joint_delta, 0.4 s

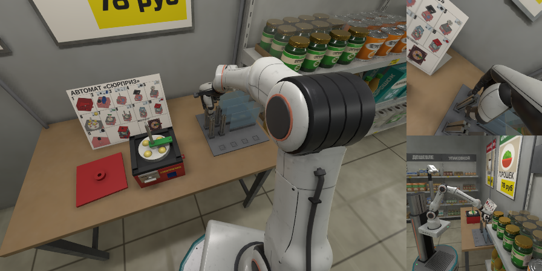R joints -21 22 99 7 27 -28, 671 280 129, 0 0 -100, 86 51 0, 22, tips 21 36 177, 22 97 178, 9 62 105, -14 57 94, -30 55 85. Torso joints 428. Base. Camera 17 172 722, 63 12 -77, 19 -98 0

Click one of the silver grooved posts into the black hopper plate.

R499498501490500514490t500507500i500494500m500500500r500500500l501500500 B500500500
